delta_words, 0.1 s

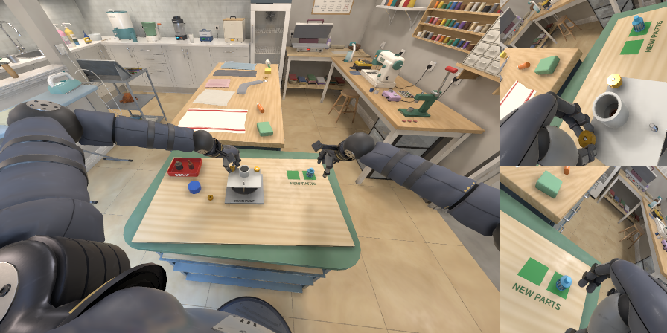R 295 483 465, 0 100 0, 12 0 99, 59, tips 14 9 124, 24 84 126, 6 83 125, -10 40 66, -21 39 59. L -76 514 490, 0 100 -1, -60 -1 -80, 15, tips 15 -32 124, 25 -61 125, 6 -63 124, -10 -42 56, -22 -41 51. Base. Head 22 46. Camera 646, 0 72 70, 100 0 0

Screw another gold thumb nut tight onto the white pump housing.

R right 0 close 1t500500500i500500500m500501500r500500500l500500500 L up 2 cw 12 close 15t501480493i497510497m499507497r500499499l500500500 B500500500
